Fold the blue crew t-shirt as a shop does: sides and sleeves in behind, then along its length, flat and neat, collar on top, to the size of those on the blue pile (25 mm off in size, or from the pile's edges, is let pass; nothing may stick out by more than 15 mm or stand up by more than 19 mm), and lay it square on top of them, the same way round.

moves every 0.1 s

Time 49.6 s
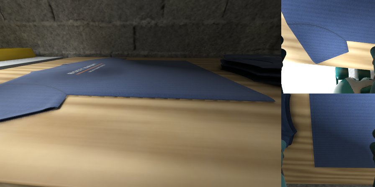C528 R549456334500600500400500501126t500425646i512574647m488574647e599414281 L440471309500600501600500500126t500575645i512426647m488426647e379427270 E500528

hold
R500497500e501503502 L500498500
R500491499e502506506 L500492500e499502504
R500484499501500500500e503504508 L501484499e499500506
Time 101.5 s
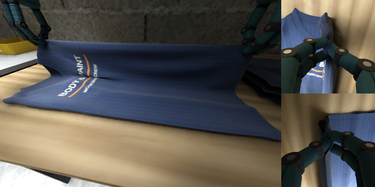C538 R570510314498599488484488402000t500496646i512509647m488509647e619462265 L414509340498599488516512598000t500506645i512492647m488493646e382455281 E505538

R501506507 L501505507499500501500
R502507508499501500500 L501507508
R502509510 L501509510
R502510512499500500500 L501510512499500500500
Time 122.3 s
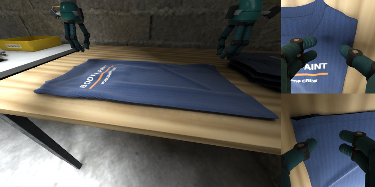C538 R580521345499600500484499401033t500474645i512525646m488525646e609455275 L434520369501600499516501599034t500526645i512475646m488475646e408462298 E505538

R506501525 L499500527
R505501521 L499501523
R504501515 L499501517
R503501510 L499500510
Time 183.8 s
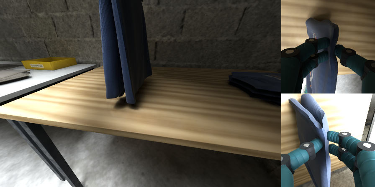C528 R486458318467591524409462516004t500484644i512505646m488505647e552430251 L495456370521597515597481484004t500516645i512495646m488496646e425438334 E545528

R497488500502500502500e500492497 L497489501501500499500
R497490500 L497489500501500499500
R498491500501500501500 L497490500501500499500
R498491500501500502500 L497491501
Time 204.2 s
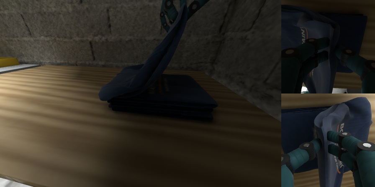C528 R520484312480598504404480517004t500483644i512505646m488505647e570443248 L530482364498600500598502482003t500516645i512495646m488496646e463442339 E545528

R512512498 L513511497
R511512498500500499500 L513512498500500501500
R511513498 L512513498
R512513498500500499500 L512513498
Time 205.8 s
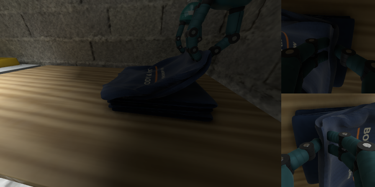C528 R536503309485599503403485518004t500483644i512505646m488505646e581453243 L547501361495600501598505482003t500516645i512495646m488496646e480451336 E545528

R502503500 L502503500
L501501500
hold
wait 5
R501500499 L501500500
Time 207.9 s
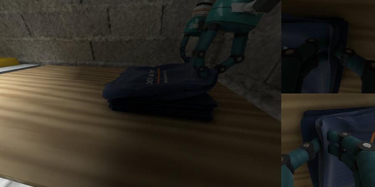C528 R542513308487599502403486518004t500483644i512505646m488505646e585458241 L553511360494600501598506482003t500516645i512495646m488496646e487456334 E545528

R505512499500500499500 L505511499
R505511500 L505511499
R505511500500500499500 L504511499
R504511499500500499500 L503511500
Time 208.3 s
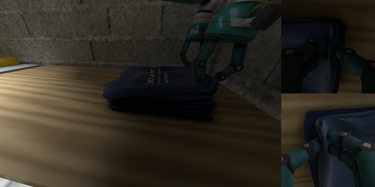C528 R545518308488599502402488517004t500483644i512505646m488505646e586461240 L555516360494600501598507482003t500516645i512495646m488496646e489458333 E545528

R503510499500500499500 L504511500
R503508500500500499500 L504510499
R502508500500500499500 L502509499
R502507500500500499500 L501507500
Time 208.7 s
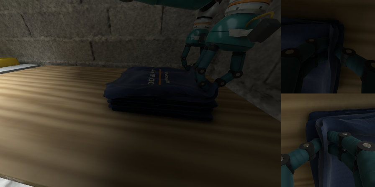C528 R546522308489599502402489517004t500483644i512505646m488505646e586463240 L556520359494600501598506482003t500516645i512495646m488496646e490460332 E545528

R501506500 L502506500
R501504500 L502504500
L501503500
R501501500
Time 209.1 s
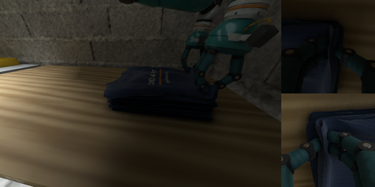C528 R546523308489599502402489517004t500483644i512505646m488505646e586464240 L556522359494600501598506482004t500516645i512495646m488496646e491461332 E545528

hold
hold
R500500500
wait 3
Rt500519492i500486493m500485492 Lt500479490i500515492m500515493
Rt500508497i500500498m500499497 Lt500491496i500502497m500501498
Rt500496501i500515501m500514500 Lt500505499i500486499m500485500
Rt500491501i500520501m500519500 Lt500510500i500481500m500481500
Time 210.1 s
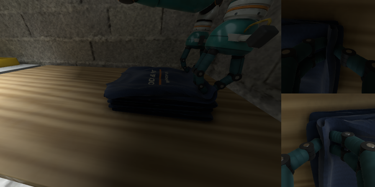C528 R546524308489599502402489517012t500482644i512512646m488511646e586464240 L557522359494600501598506482011t500517644i512489645m488489646e491461332 E545528

Rt500489502i500520501m500520501 Lt500512501i500480500m500480500
Rt500492501i500511501m500512501 Li500488501m500488501
Rt500497500i500504500m500505500 Lt500503501i500496501m500495501
Lm500500501
Rt500501500i500499500m500499500 Lt500497500i500502500m500502500
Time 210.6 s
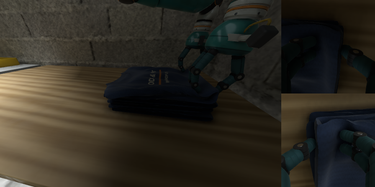C528 R546524308490599502402489517035t500473646i512525647m488526646e586464240 L557522359494600501598506482036t500527646i512474647m488474647e491461332 E545528

Lt500493499i500505499m500505499
hold
R501500500 L501500500t500496499
R502500500499500499500 L502500500m500502500
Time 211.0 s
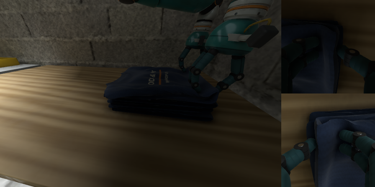C528 R547524308490599502402489517034t500474646i512525647m488525647e586464240 L557522359494600501598506482025t500521645i512479646m488478646e491461332 E545528

R503500499 L503499499
R503499499 L503499499500500499500t500505501i500496501m500496501
R504499499500500499500 L504499499
R505499499 L504500500500500499500
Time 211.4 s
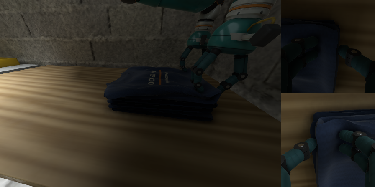C528 R548523307491600501402491517034t500474646i512525647m488525647e586463240 L558522359495600501598505482031t500524645i512476647m488476647e492461331 E545528

R506499499500500499500 L505499499500500499500
R506499499500500499500 L506499499499500498500t500501500
R506499499500500499500 L507499499
R506499499500500499500 L506500499500500499500
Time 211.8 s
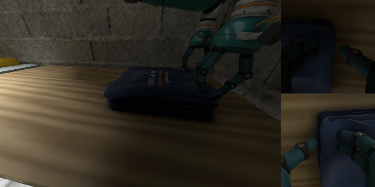C528 R551523307492600501402492518034t500474646i512525647m488525647e587463239 L561521359497600500598503482033t500526646i512475647m488475647e494462330 E545528

R506499499500500499500 L506499499500500499500
R505499500500500499500 L505499499500500498500
R505499500500500499500 L505499499
R505499499500500499500 L504500499500500499500
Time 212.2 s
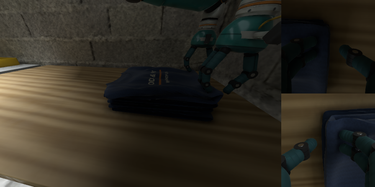C528 R553522307494600501402494518034t500474646i512525647m488525647e588462238 L563521358499600500598501482033t500526646i512475647m488475647e495462329 E545528

R504500499500500499500e501495499 L504499499500500499500
R503500499 L503499500
R502499500 L502499500
R501499500 L502500500500500499500
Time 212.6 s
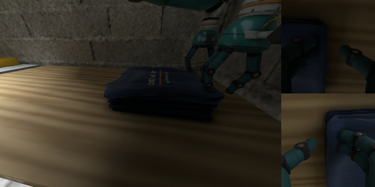C528 R554522306495600501402494517034t500474646i512525647m488525647e588461238 L564521358500600500598500482033t500526646i512475647m488475647e496462329 E545528

R501498500499500499500 L502498500
R502495500 L501495500
R502493499 L502492499499500499500
R503490499 L503490499499500498500
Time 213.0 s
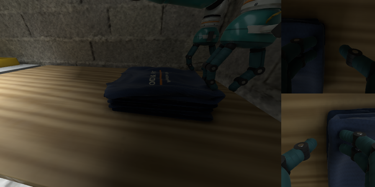C528 R555520306495600500402495518034t500474646i512525647m488525647e588460238 L565519358501600500598499482033t500526646i512475647m488475647e496461329 E545528

R503488499500500499500 L503488500500500497500
R502485500 L502485500500500497500
R501483500 L501484500499500497500
R501483500 L500484500499500497500
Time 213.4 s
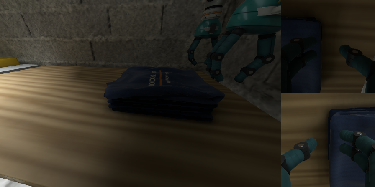C528 R556513306496600501402496518034t500474646i512525647m488525647e588457237 L566512358506600499598494482033t500526646i512475647m488475647e495458330 E545528

R500483500500500501500 L499483500499500497500
R499482501 L498482500500500497500
R498482501500500501500 L498482501500500497500
R497484500500500501500 L497483501499500498500
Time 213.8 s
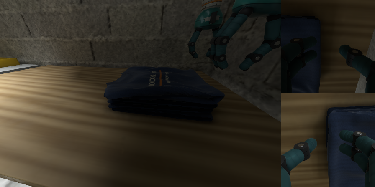C528 R555506306495600501402495518034t500474646i512525647m488525647e588453237 L566504358510599499598489482033t500526646i512475647m488475647e491454332 E545528

R497485500 L496485501499500498500
R496486501500500501500 L496486501499500498500
R496488501 L496488500500500498500
R497492501 L496491501
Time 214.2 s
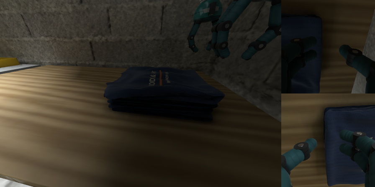C528 R554500306494600501402494518034t500474646i512525647m488525647e587451238 L564499358513599498598487482033t500526646i512475647m488475647e488452333 E545528

R497494501 L498494501500500499500
L499496500
hold
R500500500
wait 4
L501501500
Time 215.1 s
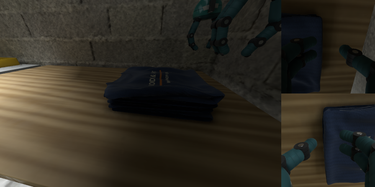C528 R553499307494600501402494518034t500474646i512525647m488525647e586450238 L563497358514599498597486482033t500526646i512475647m488475647e487451334 E545528

hold
hold
hold
R498499500t500492500i500508500m500508500 L498499501t500508500i500492500m500492500
R496498500501500501500t500484500i500516500m500516500 L495498501t500516500i500484500m500484500
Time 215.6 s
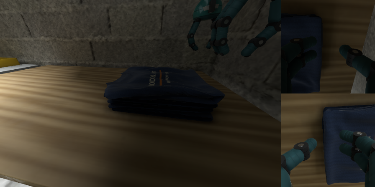C528 R553499307494600501402494518036t500473646i512526647m488526647e586450238 L563497358514599498597486482036t500527646i512474647m488474647e487451334 E545528

R492496500t500476500i500524500m500524500e499495500 L492496502500500501500t500524500i500477500m500477500
R489495500500500501500t500473500i500527500m500527500 L490495503t500527500i500473500m500473500
R487494501500500501500t500473500i500526500m500528500 L487494504500500501500t500527499i500474499m500474499
R485494501500500502500t500472499i500524500m500524500 L484493505t500528499i500476500m500476500
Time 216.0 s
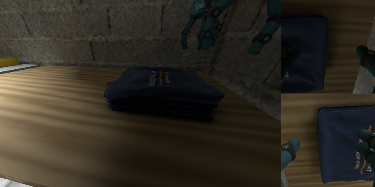C528 R549497307492600502402492518094t500444646i512555648m488555647e585448239 L559495360513599498598487482094t500556646i512446647m488446648e483450335 E545528

R482492501t500481499 L482492505500500502500t500519500
R481491500500500501500t500491500i500512499m500511499 L481492505t500509500i500490500m500489500
R481492501500500502500t500497499 L481492505500500502500t500503500i500494499m500494499
R481492501 L481492506500500502500
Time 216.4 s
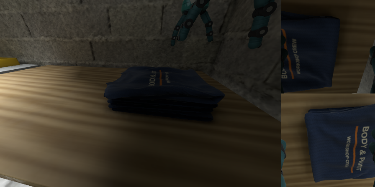C528 R540493307490599502402489517126t500425646i512573647m488573647e582447242 L551492362510599498598490482126t500574646i512428647m488427647e477448337 E545528

R483492501500500502500 L483491506500500502500
R484492501 L484492505
R486494500501500501500 L486494504500500501500
R488495500501500501500 L488495503500500502500t500499500
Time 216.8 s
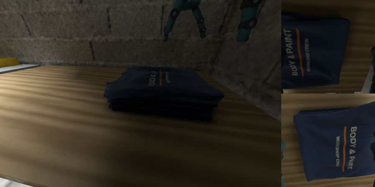C528 R533490308488599502402488517126t500425645i512574647m488574646e579445243 L544488364508600499598492482126t500576646i512426646m488426647e471446339 E545528

R491497501t500500501 L492496502
R495498501500500501500 L495498502
R497499500 L497499501
R499499500t500501500
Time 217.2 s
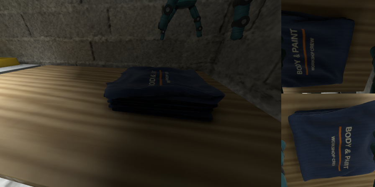C528 R530489308487599503402486517126t500424646i512574647m488574646e577445244 L541487365507600499598493482126t500575646i512426646m488426647e470446339 E545528

L500500500
hold
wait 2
R501500500
hold
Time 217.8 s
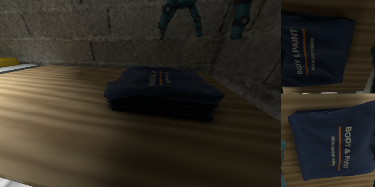C528 R531489308486599503402486517126t500425646i512574647m488574646e577445244 L541487365507600499598493482126t500575646i512426646m488426647e470446339 E545528

hold
hold
R498500500 L498500500
R495499501 L495499501
R490499502 L490498502
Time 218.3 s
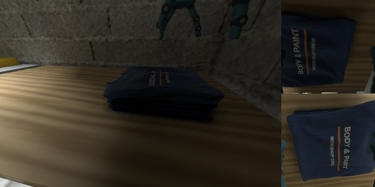C528 R529488308486599503402486517126t500425646i512574647m488574646e577445245 L539487365507600499598493482126t500575646i512426646m488426647e469446339 E545528

R486498502500500501500 L486498502
R483498503 L483498503
R482497503500500501500e489495505 L482497503
R482497503500500501500 L481497504
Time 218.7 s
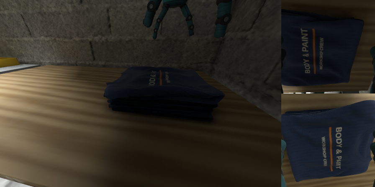C528 R522487309485599503403485517126t500425646i512574647m488574646e573444247 L532486366507600499598493482126t500575646i512426646m488426647e462445340 E545528

R481497503500500501500 L481497504
R483498503 L483498503
R485498502500500501500 L485498502
R489498502 L489498502
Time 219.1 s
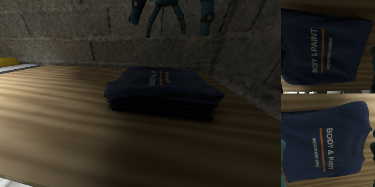C528 R515486311484599502403484517126t500425646i512574647m488574646e568443249 L525485368507600499598493482126t500575646i512426646m488426647e455445341 E545528

R493499501501500501500 L493498502
hold
R500500500 L499500500
hold
hold
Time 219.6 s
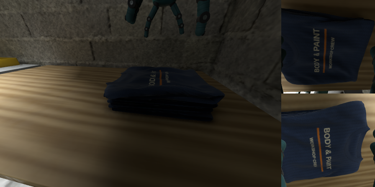C528 R514486311483599503403483517126t500425646i512574647m488574646e567443250 L524485368507600499598493482126t500575646i512426646m488426647e453445341 E545528

R497500500 L497500501
R493500499 L494500503
R487500498 L489500507500500499500
R483500498 L485500509
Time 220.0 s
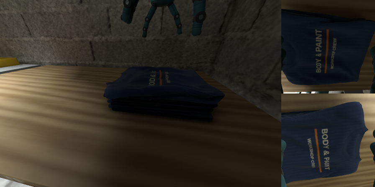C528 R511486310483599503403483517126t500425646i512574647m488574646e565443250 L521485370507600499598493482126t500575646i512426646m488426647e451445341 E545528

R478501497 L481501511e486496499
R476500496 L478501513499500499500
R474500496 L476500514
R473500496 L475500514500500499500
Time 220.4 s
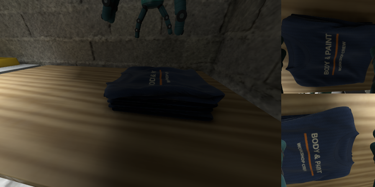C528 R500486309483599503403483517126t500425646i512574647m488574646e559442253 L512485375509600498598491482126t500575646i512426646m488426647e444444340 E545528

R473501496e483495504 L476500514
R474500496 L477499513500500499500
R477499497 L480500511
R481500497 L483501510
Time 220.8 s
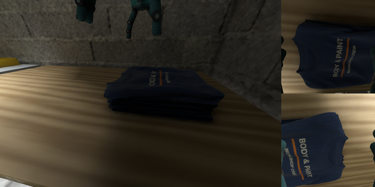C528 R489486308483599503403483517126t500425646i512574647m488574646e552441254 L502485380510599498598490482126t500575646i512426646m488426647e438444339 E545528

R487500498 L488500507
R492500499 L492500504
R496500500 L496500502
hold
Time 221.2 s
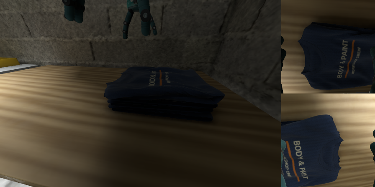C528 R485486307483599503403483517126t500425646i512574647m488574646e549440255 L498485383510599498598490482126t500575646i512426646m488426647e436444339 E545528

hold
L501500500500500499500
hold
hold
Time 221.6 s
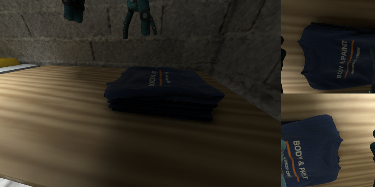C528 R485486307483599503403483517126t500425646i512574647m488574646e549440255 L498485383511599498598489482126t500575646i512426646m488426647e436444339 E545528

R502501500t500504500i500495500m500496500 L502500499t500496500i500505500m500504500
R505501500t500512500i500488500m500488500 L505501497500500501500t500488500i500512500m500512500
R510502501499500499500t500512500m500488500 L509502495i500512500m500512500
R515504501t500510500i500490500m500489500 L513504493500500501500t500490500i500511500m500511500
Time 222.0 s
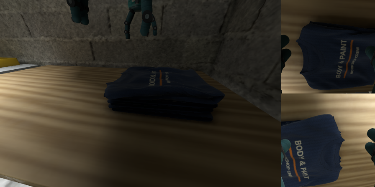C528 R486487307483599503403483517116t500433646i512566647m488566647e550441255 L500485382510599498598490482116t500567646i512434647m488434647e437444339 E545528

R519506501500500498500t500507500i500490500m500489500 L517505491500500501500t500493500i500511500m500511500
R522507501500500498500t500505500i500489500m500489500 L520507489t500494500i500512500m500511500
R523509501499500498500t500505500i500489500m500489500 L522509488500500502500t500495500i500511500m500511500
R524510502499500498500t500506500i500489500m500489500 L522511488501500502500t500494500i500511500m500511500
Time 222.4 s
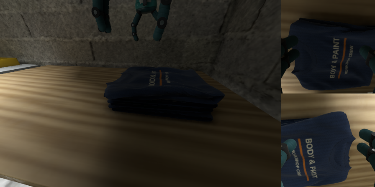C528 R496490308486599502403486517092t500442646i512552647m488552647e556443254 L508488377508600498598492482091t500557646i512449647m488448647e442445340 E545528

R525513502500500498500t500507500i500489500m500489500 L523513488501500502500t500493500i500512500m500511500
R525515502500500497500t500508500i500489500m500489500 L523515488t500492500i500512500m500511500
R524517501500500497500t500508500i500489500m500490500e514504496 L523517489500500502500t500491500i500505500m500510500
R522518501500500497500t500509500i500495500m500495500 L521518490500500502500t500491500i500505500m500505500
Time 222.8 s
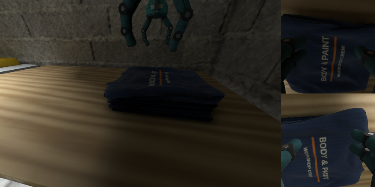C528 R507496308490599502402490517072t500451646i512540647m488539647e563445252 L518495372505600499598495482070t500549646i512462647m488461647e449448341 E545528

R521519500499500497500t500509500i500495500m500496500 L520520491500500502500t500491500i500503500m500504500
R519520500499500497500t500509500 L518520492501500502500t500492500
R517521500500500497500t500499499i500497499m500497499 L516521493501500502500t500500499i500504499m500504499
R514521500500500498500t500507499i500491499m500491499 L514521494t500492498i500509498m500509498
